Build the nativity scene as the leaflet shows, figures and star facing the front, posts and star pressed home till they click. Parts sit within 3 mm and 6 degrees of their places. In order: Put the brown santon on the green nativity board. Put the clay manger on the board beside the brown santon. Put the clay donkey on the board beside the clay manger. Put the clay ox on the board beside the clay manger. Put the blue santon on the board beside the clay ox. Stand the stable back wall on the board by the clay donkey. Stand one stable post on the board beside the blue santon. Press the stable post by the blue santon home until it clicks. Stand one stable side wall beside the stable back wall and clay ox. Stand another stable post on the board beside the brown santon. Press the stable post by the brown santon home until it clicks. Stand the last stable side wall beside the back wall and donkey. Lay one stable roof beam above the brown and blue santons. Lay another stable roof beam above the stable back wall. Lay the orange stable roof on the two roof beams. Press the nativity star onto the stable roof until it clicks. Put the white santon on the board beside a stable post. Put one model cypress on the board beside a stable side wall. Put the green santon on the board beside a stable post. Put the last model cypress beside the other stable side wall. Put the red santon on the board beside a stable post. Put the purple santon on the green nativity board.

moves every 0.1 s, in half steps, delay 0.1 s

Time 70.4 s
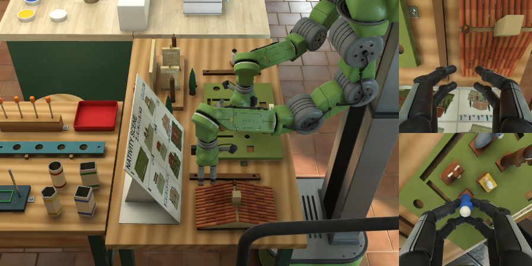C546 R537831583499600500565501576014t518486647i518516647m482506644r482492644e597773633 L506826515501600499500499400034t518525646i518475646m482475646r482525646e580776535

R502510502
R502512502500500500500
R502512500
R502512500
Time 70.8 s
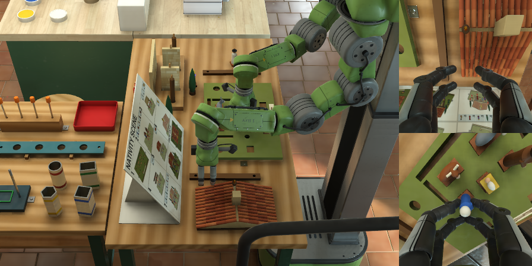C546 R538834583500600500564500577014t518486647i518516647m482506644r482492644e597774633 L506826515501600499500499400034t518525646i518475646m482475646r482525646e580776535

hold
hold
Rt500506498i500491497m500499500
R502502502t500502499i500497499r500501500
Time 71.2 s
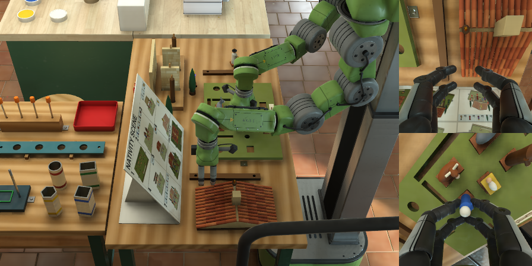C546 R538835583500600500564500577015t518486647i518517647m482506644r482492644e597774633 L506826515501600499500499400034t518525646i518475646m482475646r482525646e580776535

Rt500499500i500501500m500501500r500499500
Rt500499500i500501500m500501500r500498500
R502500502t500498500i500502500m500502500r500497500
Rt500498500i500502500m500503500r500497500
Rt500494500i500505500m500508501r500493501
R502494502t500491500i500508500m500514502r500488502
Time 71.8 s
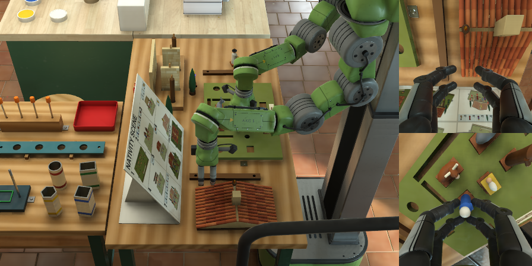C546 R538835583500600500564500577022t518482647i518520647m482510644r482488644e597774633 L506826515501600499500499400034t518525646i518475646m482475646r482525646e580776535

R502472502i500506499m500514502r500488502
R502446502i500503499
R502418502m500506501r500495501e494482496 Le498498500
R498400504500502500500t500503500i500497500m500500501r500500501e490472492
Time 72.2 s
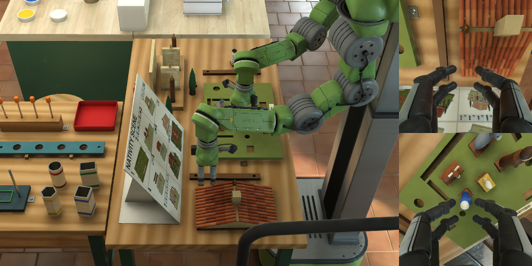C546 R538827584499600500564500577034t518475647i518525646m482523646r482477646e597772633 L506826515501600499500499400034t518525646i518475646m482475646r482525646e580776535

R484396516500512500500t500505498i500495499m500496499r500504499
R467406529502520498500t500503499i500498500m500498500r500502500e474462487
R447434549502524498500t500501500i500499500e464480487 Le498508500
R427456561500524500500
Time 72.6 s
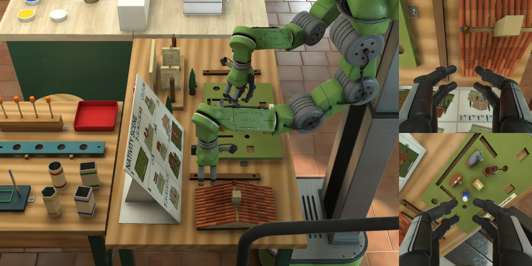C546 R533807588499600500571501570027t518479646i518522646m482521646r482479646e594766632 L506826515501600499500499400034t518525646i518475646m482475646r482525646e580775535

R419480570500524500500
R415492572502524500500
R417500574502524500500
R417498574502524500500
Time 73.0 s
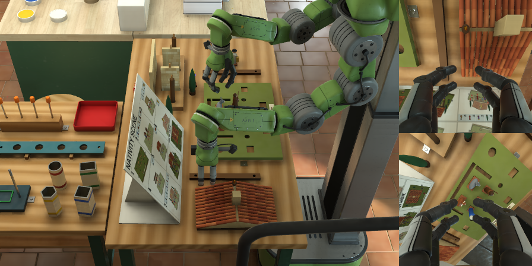C546 R515803602500600500583500556028t518478647i518522646m482522646r482478646e585763631 L506826516501600499500499400034t518525646i518475646m482475646r482525646e580776535

R417500574500524502500
R417500572500524502500
R417500572502524502500
R417498574502524502500
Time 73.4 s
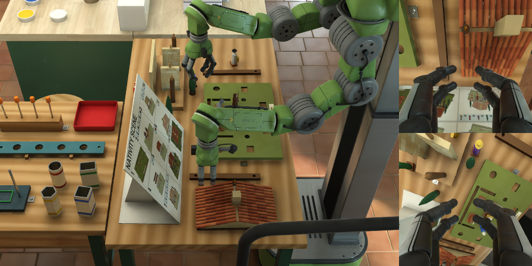C546 R497803618501600499591499541028t518478647i518522646m482522646r482478646e572761633 L506826516501600499500499400034t518525646i518475646m482475646r482525646e580776535

R417498572500524502500
R417498572500524502500
R417498572500524504500
R417498572502524504500
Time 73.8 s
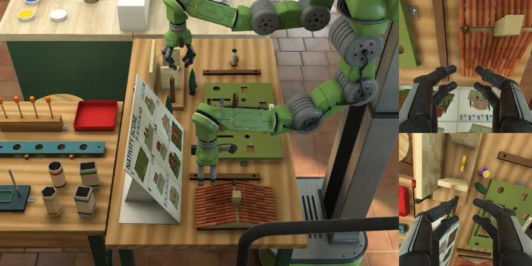C546 R479803633502600499597499524028t518478647i518522646m482522646r482478646e556758637 L506826516501600499500499400034t518525646i518475646m482475646r482525646e580776535

R419500570502522504500
R425498565500522504500
R435498555500520502500
R447498547500516502500
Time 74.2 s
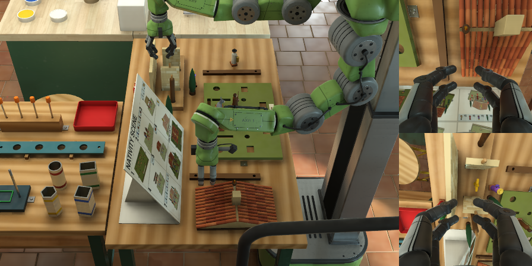C546 R463803648501600499600499508028t518478647i518522646m482522646r482478646e541751643 L506826516501600499500499400034t518525646i518475646m482475646r482525646e580776535

R461498533500510504500
R474498523502506504500
R488498512
hold
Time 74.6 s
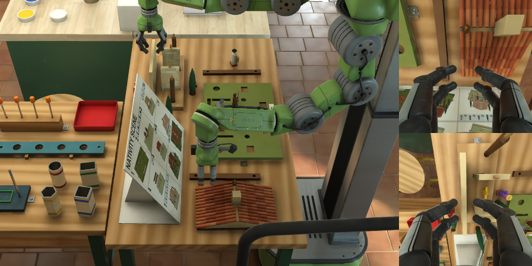C546 R455803655501600500600499501028t518478647i518522646m482522646r482478646e532744647 L506826516501600499500499400034t518525646i518475646m482475646r482525646e580776535

R502500498500502502500
R502498498
hold
hold
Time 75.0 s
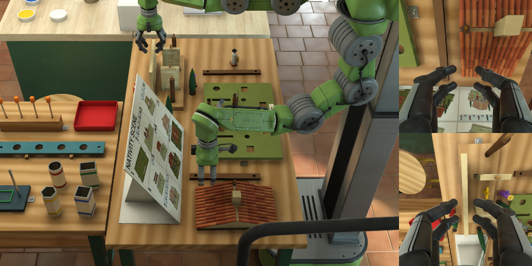C546 R454803655500600500600500501028t518478647i518522646m482522646r482478646e531744647 L506826516501600499500499400034t518525646i518475646m482475646r482525646e580776535

hold
R504526500
R504552498
R504564498
R502558500
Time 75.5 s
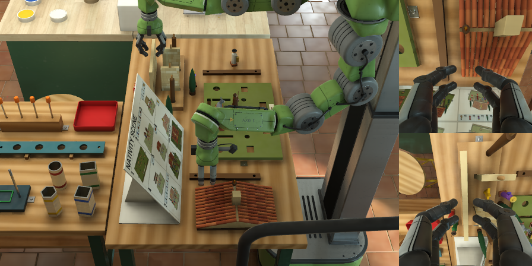C546 R455809655500600500600500501028t518478647i518522646m482522646r482478646e532746647 L506826516501600499500499400034t518525646i518475646m482475646r482525646e580776535

R504550500
R502536500t500503500i500498500m500498500r500502500
R504522500t500509500i500492500m500492500r500508500
R504510500t500506500i500494500m500494500r500506500
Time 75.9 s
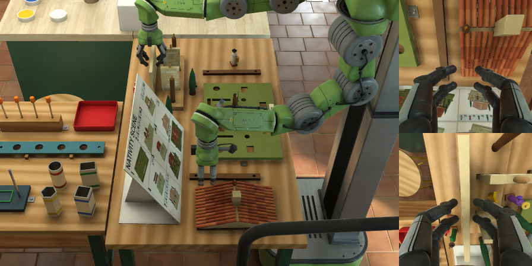C546 R454820655501600500600499501027t518479647i518522646m482522646r482479646e531748647 L506826516501600499500499400034t518525646i518475646m482475646r482525646e580776535

Rt500508497i500488496m500488496r500512496
Rt500502500i500499500m500499500r500501500
R504498500t500504501i500497501m500497501r500503501
Rt500504498i500494498m500494498r500506498
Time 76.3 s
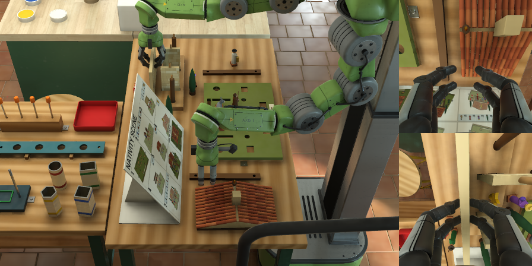C546 R454822655500600500600500501010t518487645i518513645m482513645r482487645e531749647 L506826516501600499500499400034t518525646i518475646m482475646r482525646e580776535

Rt500515492i500477489m500477489r500523489
Rt500524485i500465478m500465477r500534478
Rt500525485i500465477m500464476r500535477
Rm500465477
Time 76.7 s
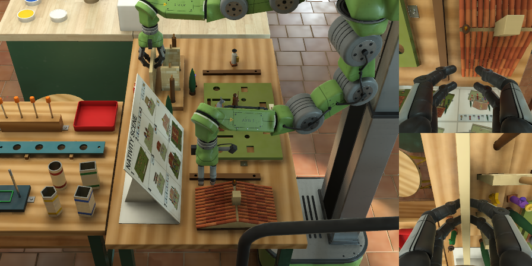C546 R454822655500600500600500501006t518489645i518511645m482511645r482489645e531749647 L506826516501600499500499400034t518525646i518475646m482475646r482525646e580776535

R504494498i500466478
R506492498
hold
hold
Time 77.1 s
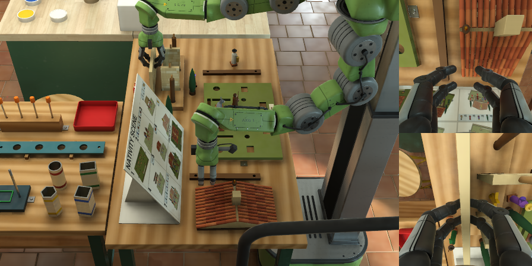C546 R454821654500600500600500501005t518490645i518511645m482511645r482490645e531749647 L506826516501600499500499400034t518525646i518475646m482475646r482525646e580776535

R504498500
hold
R504486500
R504460500
R504430500
